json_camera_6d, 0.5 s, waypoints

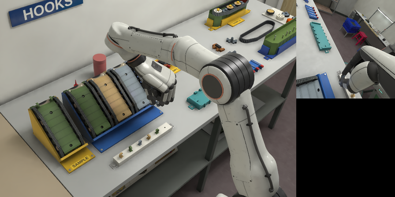R 37 10 1253, -5 76 65, 99 14 -9, 1, tips 21 48 177, 23 80 178, 9 62 103, -14 57 92, -30 55 83. Camera 1773, 6 -74 -67
{"arm": {"position": [0.037, 0.010, 1.253], "rotation": [0.163, -0.640, 0.751, 0.985, 0.144, -0.091], "gripper": 0.001, "thumb": [0.021, 0.048, 0.177], "index": [0.023, 0.080, 0.178], "middle": [0.009, 0.062, 0.103], "ring": [-0.014, 0.057, 0.092], "little": [-0.030, 0.055, 0.083]}}

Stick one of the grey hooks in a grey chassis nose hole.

{"arm": {"position": [0.010, -0.040, 1.267], "rotation": [-0.504, -0.594, 0.627, 0.860, -0.280, 0.427], "gripper": 0.000, "thumb": [0.021, 0.049, 0.176], "index": [0.022, 0.079, 0.178], "middle": [0.009, 0.062, 0.104], "ring": [-0.014, 0.057, 0.091], "little": [-0.030, 0.056, 0.083]}}
